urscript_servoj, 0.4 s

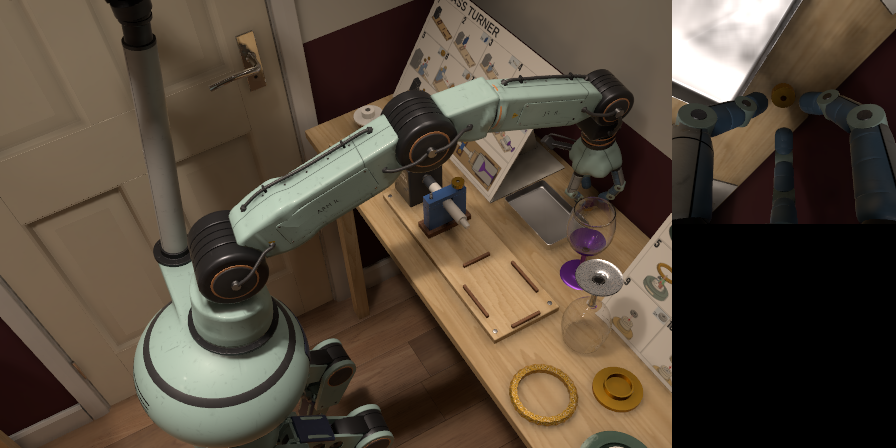R joints 7 52 43 2 69 -13, 669 -77 47, 7 0 -100, 99 11 7, 32, tips 0 -24 147, 21 12 147, -21 12 147. Torso joints 178. Base. Camera -72 -762 1101, 19 63 -75, 90 -42 -13
servoj([0.1169, 0.9131, 0.7556, 0.0340, 1.2118, -0.2341])
rq_move(197)
set_thumb([0.000, -0.024, 0.147])
set_index([0.021, 0.012, 0.147])
set_middle([-0.021, 0.012, 0.147])
set_torso([0.178])
set_base([0.000, 0.000, 0.0000])

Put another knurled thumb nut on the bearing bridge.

servoj([0.1156, 0.9438, 0.7691, 0.0347, 1.1588, -0.2154])
rq_move(201)
set_thumb([0.000, -0.021, 0.147])
set_index([0.019, 0.011, 0.147])
set_middle([-0.018, 0.011, 0.147])
